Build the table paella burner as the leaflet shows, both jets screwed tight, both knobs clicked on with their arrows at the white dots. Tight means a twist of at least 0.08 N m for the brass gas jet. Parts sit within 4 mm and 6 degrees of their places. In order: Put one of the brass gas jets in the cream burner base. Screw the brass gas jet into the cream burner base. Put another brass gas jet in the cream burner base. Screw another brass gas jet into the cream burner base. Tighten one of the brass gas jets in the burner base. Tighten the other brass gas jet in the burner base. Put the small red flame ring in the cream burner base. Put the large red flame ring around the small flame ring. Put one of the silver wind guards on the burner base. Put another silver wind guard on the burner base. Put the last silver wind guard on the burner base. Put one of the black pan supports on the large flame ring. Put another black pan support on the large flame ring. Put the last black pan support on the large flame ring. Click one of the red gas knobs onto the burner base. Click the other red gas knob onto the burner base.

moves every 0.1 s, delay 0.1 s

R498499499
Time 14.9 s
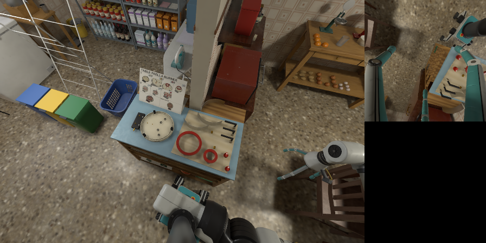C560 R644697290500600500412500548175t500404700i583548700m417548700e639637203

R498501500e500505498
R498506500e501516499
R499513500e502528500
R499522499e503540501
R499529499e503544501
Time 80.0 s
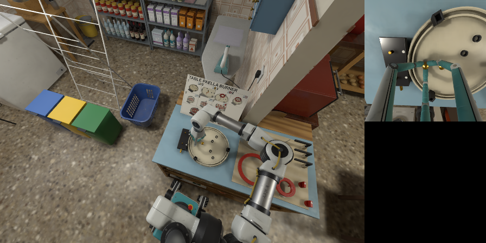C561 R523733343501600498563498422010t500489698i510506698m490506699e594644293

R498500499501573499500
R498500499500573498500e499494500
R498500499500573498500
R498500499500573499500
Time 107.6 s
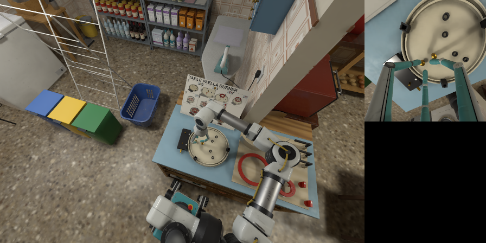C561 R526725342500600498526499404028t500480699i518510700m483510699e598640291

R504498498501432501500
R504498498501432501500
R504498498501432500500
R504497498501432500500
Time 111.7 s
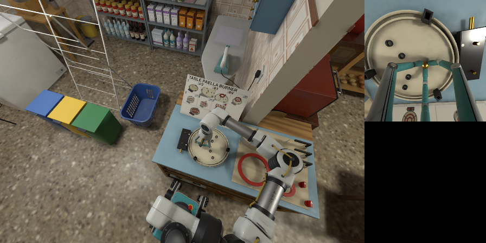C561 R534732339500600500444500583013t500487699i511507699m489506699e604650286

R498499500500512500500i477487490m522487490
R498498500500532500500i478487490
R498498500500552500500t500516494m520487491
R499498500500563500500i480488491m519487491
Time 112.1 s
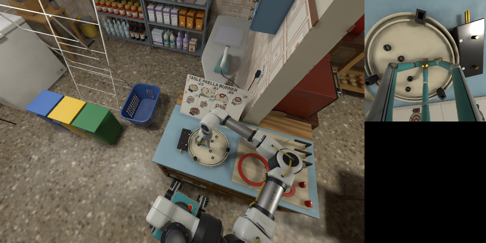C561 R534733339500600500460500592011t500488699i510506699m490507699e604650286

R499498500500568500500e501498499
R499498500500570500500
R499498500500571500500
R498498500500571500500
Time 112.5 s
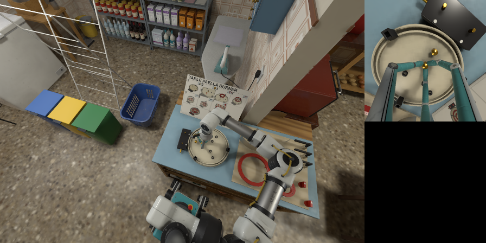C561 R534733339500600500533500594011t500488699i510506699m490506699e604650286

R499498500500571500500
R499498500500571500500
R499498500500571500500t500515494i480490491m518486491
R499498500500571500500e501498499
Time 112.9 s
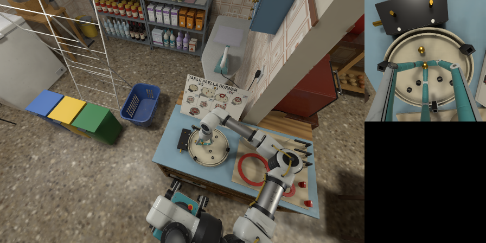C561 R534733339500600500590500544011t500488699i510506699m490506699e604650286

R498498500500571500500
R498498500500571500500t500517494i480488491m521486490
R498498500500570500500t500518493i479487490
R498498500500570500500m522485489
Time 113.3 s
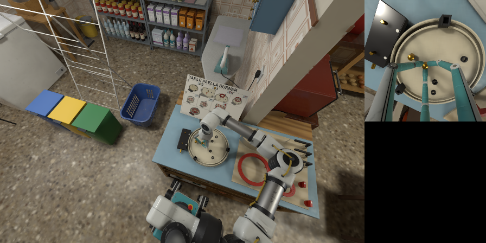C561 R534733340500600500595500468011t500488699i510506699m490506699e604650286

R498498500500571500500
R499498500500571500500
R499498500500571500500
R499498500500571500500e501497499
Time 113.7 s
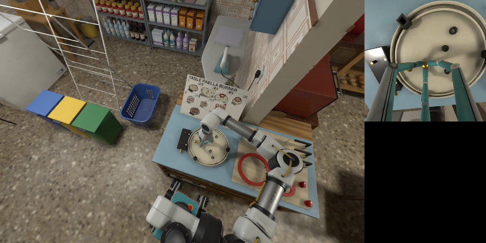C561 R534733340499600500545500411011t500488698i510506699m490506699e604650286

R498498500500571500500
R498498500500571500500
R499498500500571500500
R499498500500571500500
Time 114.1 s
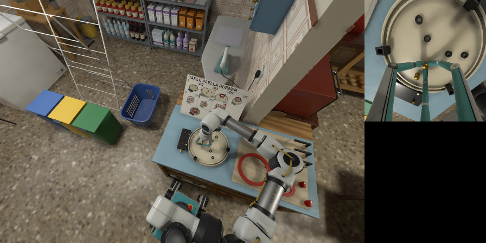C561 R534733340499600500469500405010t500488698i510506699m490506699e604650286

R499498500500571499500
R499498500500570499500
R499498500500570500500
R499498500500571500500e500498500
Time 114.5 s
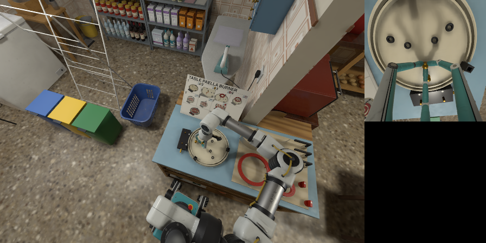C561 R534733340500600500411500454010t500488698i510506699m490506699e604650286

R499498500500571500500
R499498500500571500500m520484490
R499498500500559500500
R499498500500539500500
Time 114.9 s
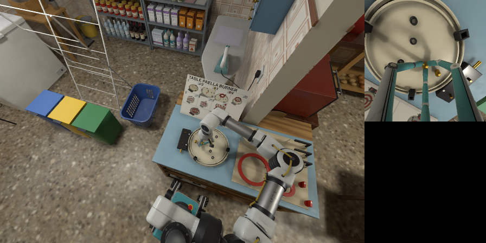C561 R534733340500600501404500529010t500488698i510506699m491506699e604649286

hold
hold
hold
hold
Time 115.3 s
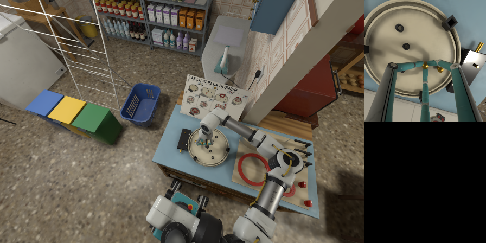C561 R534733340500600500414500551010t500488699i510506699m491506699e604649286

hold
R499498499500497500500t500509497i489493495m510492495
R499498499500494500500t500501500i500500501m500500501
R499498499500487500500t500499500i501500500m499500500
R499499499500478500500t500499500i501501500m499501500
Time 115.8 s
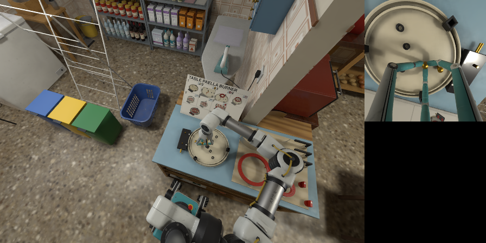C561 R534733340500600501413500549012t500487699i511506699m490506699e604649286

R499499500500459499500t500498499i501500499m499501499
R499499500500442499500i502500499m499501499
R499499500500429499500t500498500
R498499499500424500500t500499500i501500500e501499499
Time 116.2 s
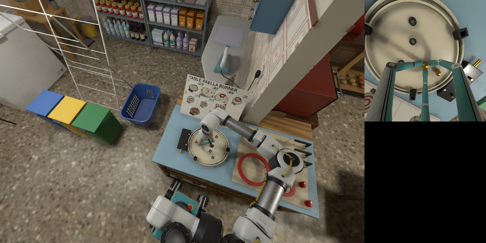C561 R534733340500600500401500514017t500485698i513508699m488507699e604649286

R498499499500422500500
R499499499500421500500t500499501i501501501m498501501
R499499500500420500500
R499499500500420500500t500499501m498501501
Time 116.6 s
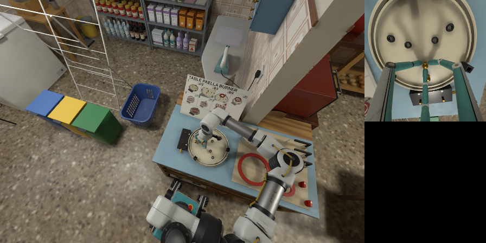C561 R534733340500600500424500435019t500484699i514508699m487508699e604649286

R499499500500420500500t500499500i501501500m498501500
R499499500501420500500
R499499500501420500500
R499499499501421500500
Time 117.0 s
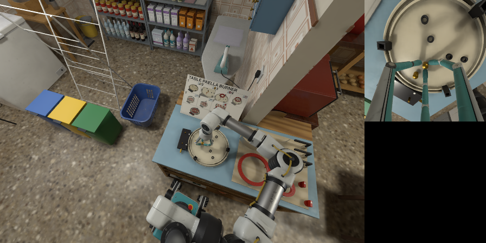C561 R534733340499600500501500400023t500482699i515509699m485509699e604650286

R498499499500421500500
R498499499500420500500e500498500
R499499500500420500500
R499498500500420500500
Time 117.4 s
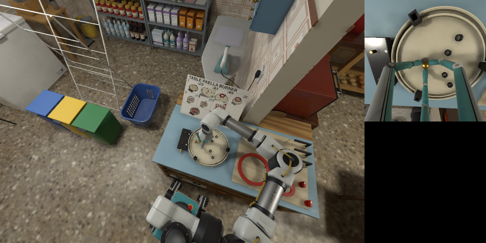C561 R534733340499600500578500437023t500482699i516509699m484509699e604650286

R499498500500420500500
R499499500501420500500
R499499500501421500500
R499499499500421500500
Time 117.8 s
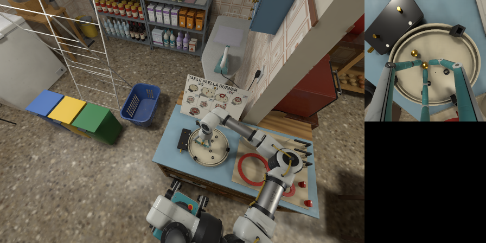C561 R534733340500600499598500520023t500482699i516509699m484509699e604650286

R498499499500421500500
R498499499500420500500
R499499499500420500500
R499499499500420500500e500498500
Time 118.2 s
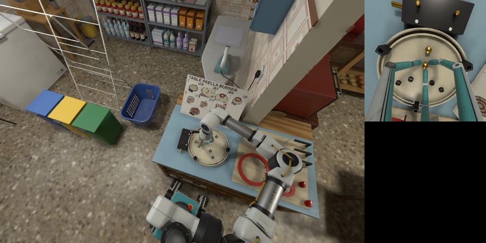C561 R534733340500600500548500588023t500482699i516509699m484509699e604651286

R499499500500420499500
R499499500500424500500
R498499500500445500500
R499499500500468500500
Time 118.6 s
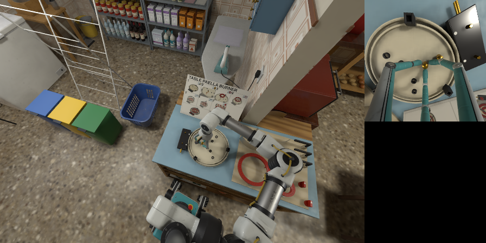C561 R534733340500600500464500593023t500482699i516509699m484509699e604650286

hold
hold
hold
hold
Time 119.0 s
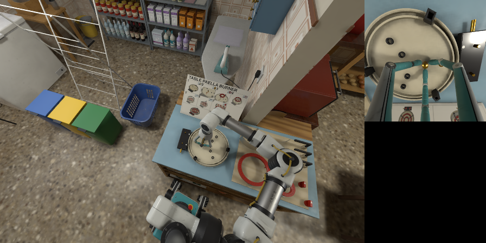C561 R534733340500600500439500580023t500482699i516509699m484509699e604650286

Rt500502500i498499500m502499500
Rt500504500i496498500m504498500
Rt500504500
Rt500504500i496498500m504498500
Rt500504498i495497498m505497498
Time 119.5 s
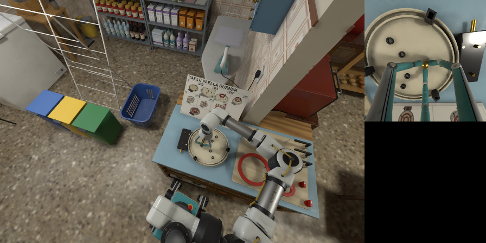C561 R534733340500600500439500579016t500486699i513507699m488507699e604650286

Rt500510496i487492495m512493495
R498499499500504500500t500513495i484490493m515491493
R498499499500522500500t500512496
R498498499500543500500
R499498500500559500500
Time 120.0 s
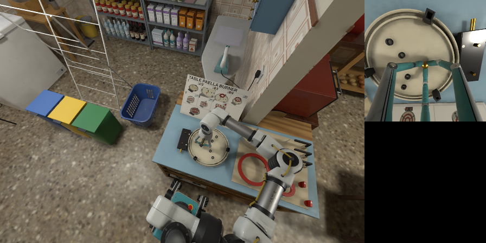C561 R534733340500600500444500583012t500487698i511506699m490506698e604650286

R499498500500567500500
R499498500500570500500i484493493m514490494
R499498500500571500500t500514495i481492492m516488493e500498500
R498499500500572500500t500516494i479490490m518487491
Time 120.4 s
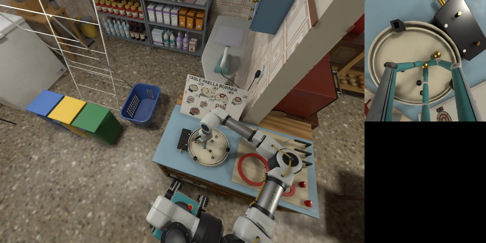C561 R534733340500600500509500600012t500487698i511505699m490507698e604651286

R499498499500572499500i478489490m520486490
R499498499500572500500t500517494
R499498500500571500500i479490491
R499498500500571500500
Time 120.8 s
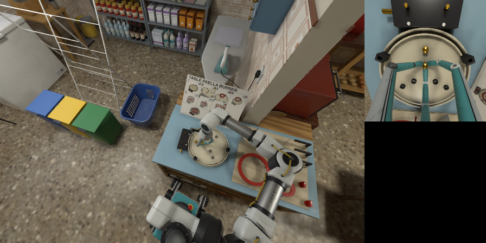C561 R534733340500600499577500564011t500488698i510505698m490507698e604650286

R499498500500572500500
R499498500500572500500
R499498499500572500500e500498500
R498498499500571499500t500516494m520485490
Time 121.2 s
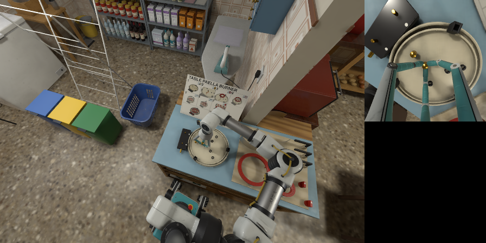C561 R534733340499600499600501490011t500488698i510506698m490507698e604651286

R498498500500571499500
R498498500500572500500
R499498500500572500500
R499498500500572500500
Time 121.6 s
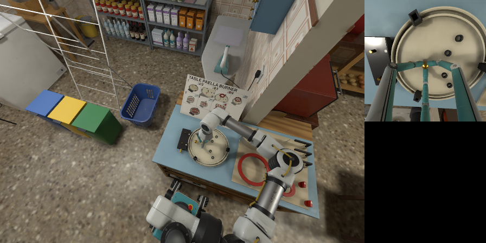C561 R534733340500600500564500423011t500488698i510506698m490507698e604650286

R498498500500571500500
R498498500500571500500e501498499
R498498500500572500500i478490490m520484490
R498498500500572500500
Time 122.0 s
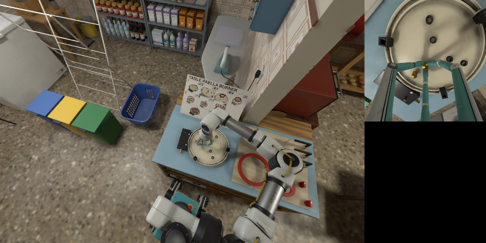C561 R534733340499600500490500400011t500488698i510506698m490507698e604650286

R498498500500572500500
R498498500500571500500
R498498500500571500500
R498498500500571500500e500498500
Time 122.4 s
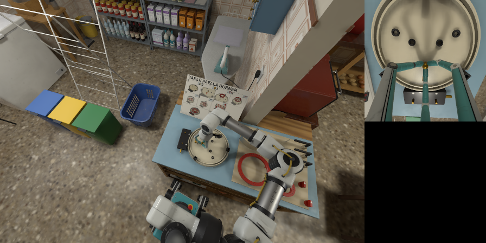C561 R534733340500600501422500437011t500488698i510506698m490507698e604650286

R499499500500572500500
R499499500500572500500
R499499500500568500500
R499498500500550500500m519483490
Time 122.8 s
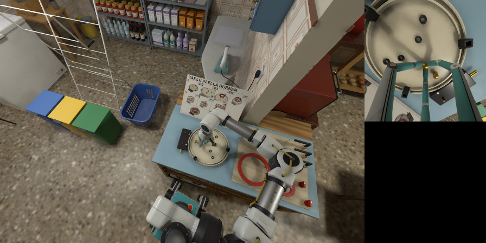C561 R534733340500600501401500510011t500488698i510506698m490507698e604649286

hold
R499498500500512500500
hold
hold
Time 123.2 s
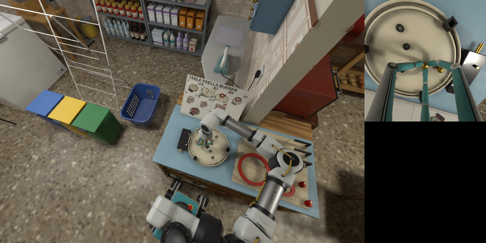C561 R534733340500600501414500551011t500488698i510506698m490506698e604649286

hold
R499498500500498500500t500512496i483493494m515488493
R499498500500494500500t500504499i494498498m505496498
R499498500500487500500t500499500i501500500m499500500
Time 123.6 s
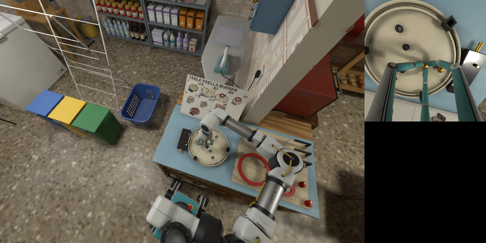C561 R534733340500600500414500552011t500488698i510506698m489506698e604649286

R499499500500477500500t500499500i501500500m499501500
R499499500500459500500t500499500i501501500m499501500
R499499500500441499500
R499499500500429499500e500498500
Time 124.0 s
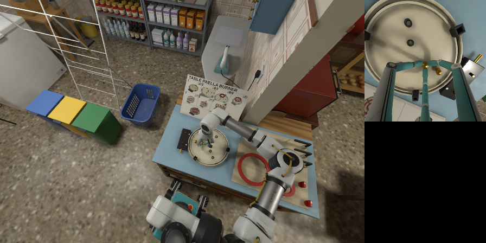C561 R534733340500600500403500524016t500485699i512508699m488507699e604650286

R499499500500424500500t500500499i500499499
R499499500500422500500
R499499499500421500500i500498499
R499499499501420500500
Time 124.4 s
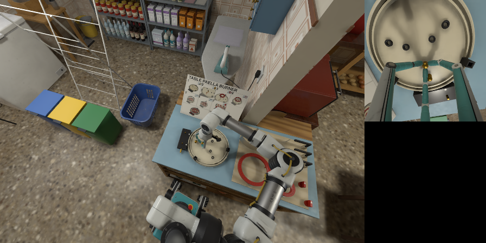C561 R534733340500600500417500445017t500485698i512508698m488507699e604649286

R499499499501420500500
R499499500501420500500
R499499500500420500500
R499499500500421500500
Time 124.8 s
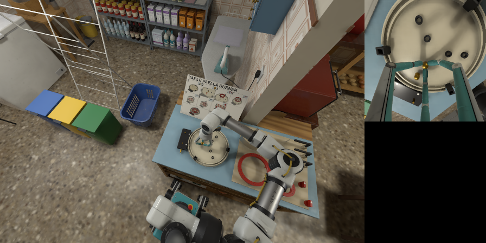C561 R534733340499600500489500401016t500485698i513507698m487508699e605650286

R498499500500421500500e500498500
R499499499501421500500i499500500
R499498500501420500500
R499499500501420500500
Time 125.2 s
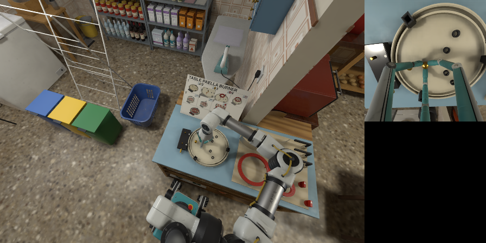C561 R534733340499600500569500428017t500485698i512507698m487508699e604650286

R499499500500420500500
R498499499500420500500
R498499499500420500500
R498499499500420500500
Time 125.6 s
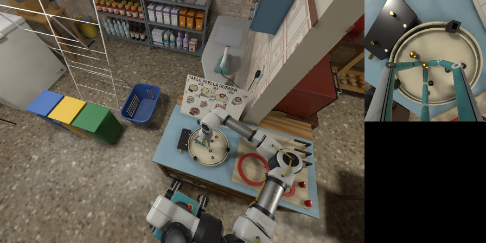C561 R534733340500600499600500508016t500485698i512507698m487508699e604650286

R499499500501421500500
R499499500501421500500
R499499500500421500500e502498499
R499499499500420499500
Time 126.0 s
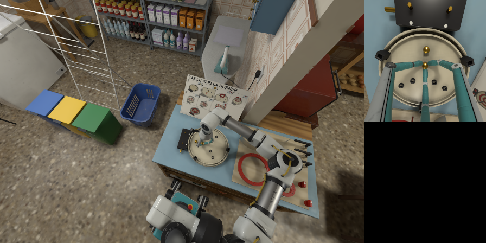C561 R534733340500600500558500581016t500485698i512507698m487508699e604651286

R499498499500420499500
R498498499500420500500
R499498499500424500500
R499499500500445500500
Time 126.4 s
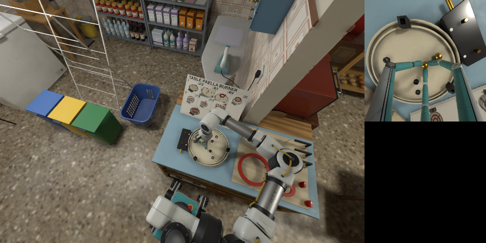C561 R534732339500600500475500597016t500485698i512507698m487508699e604650286

R499500500500468500500
hold
hold
hold
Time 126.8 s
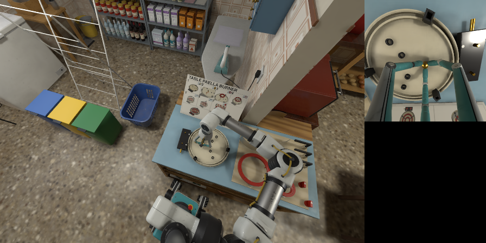C561 R534732340500600500441500581017t500485698i512507698m487508699e604650286

hold
Rt500498502i500500501m501499501
Rt500501502i498499501m502498501
hold
Rt500501500i501500500m501500500
Rt500505497i493495497m509495496
Rt500511495i486492494m515491493
R499499499500504500500t500512495i484490493m517490492
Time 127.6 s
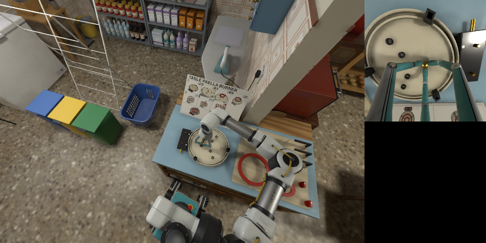C561 R534733340500600500440500580013t500486699i511507699m490506699e604650286

R499498499500521500500i484491493
R499498499500541500500
R499498499500557499500t500511497i483491493m516489493
R498498499500565499500e500497500
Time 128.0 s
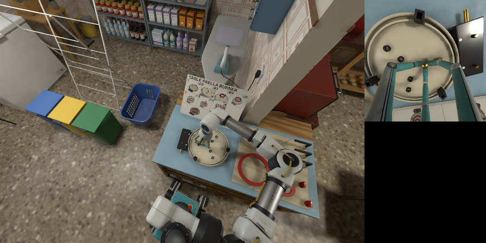C561 R534733339500600500463500593012t500487698i511506698m490507699e604650286

R498498499500568500500
R498498500500568500500t500513496i481490492m519487492
R499498500500568500500t500515494i479488490m521486490
R499498500500569500500t500516494i478488490m522485489
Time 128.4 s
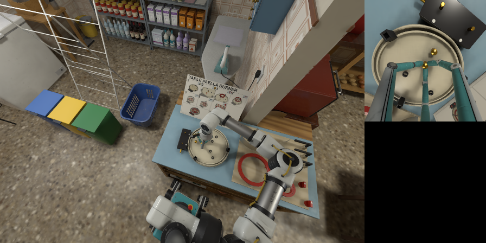C561 R534733339500600500535500594011t500487698i510506698m490506699e604650286

R498498499500569500500
R498498499500569500500
R498498500500569500500e501498499
R498498500500569500500
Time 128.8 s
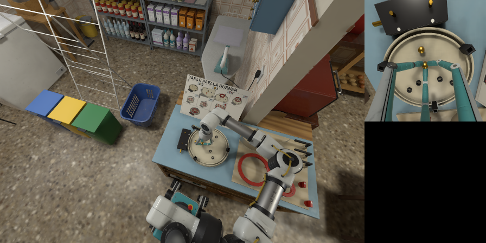C561 R534733339500600499590500544011t500488698i510506698m490506699e604650286

R498498500500569500500
R498498500500569500500
R498498500500569500500
R498498500500568500500
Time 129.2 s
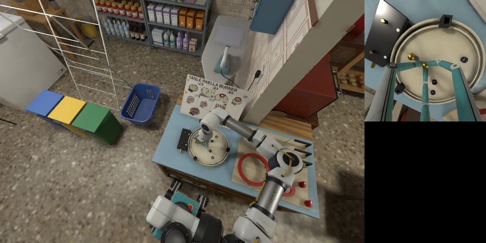C561 R534733339500600499595500470011t500488698i510506698m490506699e604650286

R498498500500568500500
R499498500500569500500
R499498500500569500500e501497499
R499498500500567499500
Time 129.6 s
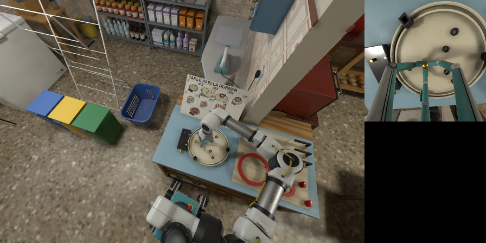C561 R534733339499600500549500413011t500488698i510506698m490506699e604650286

R499498500500557499500
R498498500500547500500
R499498500500538500500
R499498500500533500500
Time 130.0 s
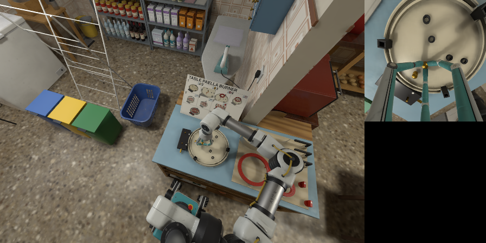C561 R534733339499600500489500401011t500488698i510506698m490506699e604649286

R499498500500528500500
R499498500500524500500
R499498500500521500500
R499498500500519499500
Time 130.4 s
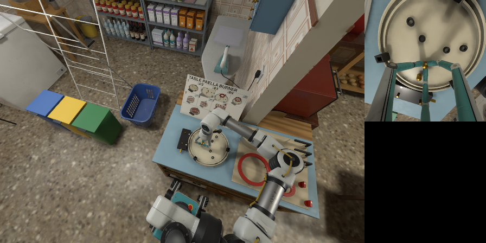C561 R534733340499600500459500409011t500488698i510506698m490506699e605650286

R499498500500518499500t500515495i477489490m521484489
R499498500500518499500
R499498500500518500500
R499498500500518500500
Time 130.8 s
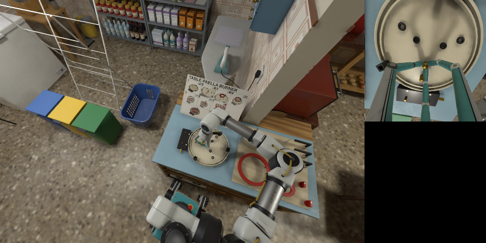C561 R534733340500600500442500419011t500488698i511506698m491507699e604649286

R499498500500518500500i475490489m520482489
R499498500500517500500
R499498500500514500500
R500498500500511500500
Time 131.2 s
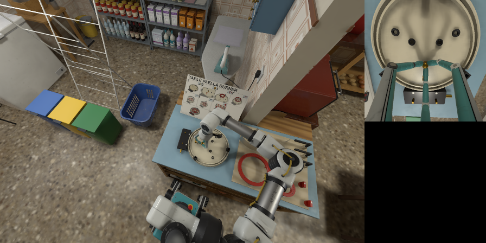C561 R534733340500600500427500431011t500488698i511505699m491507699e604650286

R500498500500508500500
R500498499500507500500i474491489m519482490
R499498499500507500500
R499498499500506499500
